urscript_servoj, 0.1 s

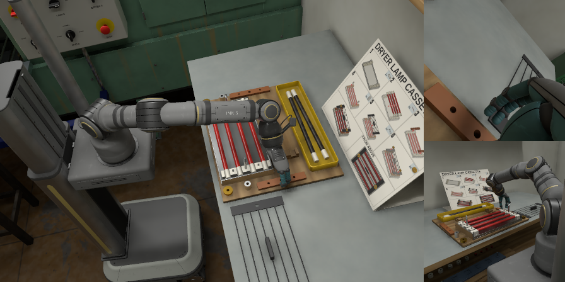R joints 38 60 50 65 -82 77 102, 591 -210 44, 0 0 -100, 12 -99 0, 32, tips 12 17 105, 20 62 106, 6 62 106. Torso joints 520. Base. Camera 460 -816 1009, -6 63 -78, 99 -8 -13
servoj([0.6700, 1.0518, 0.8697, 1.1381, -1.4345, 1.3451, 1.7796])
rq_move(155)
set_thumb([0.012, 0.017, 0.105])
set_index([0.020, 0.062, 0.106])
set_middle([0.006, 0.062, 0.106])
set_torso([0.520])
set_base([0.000, 0.000, 0.0000])

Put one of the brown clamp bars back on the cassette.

servoj([0.6670, 1.0552, 0.8692, 1.1321, -1.4319, 1.3492, 1.7816])
rq_move(154)
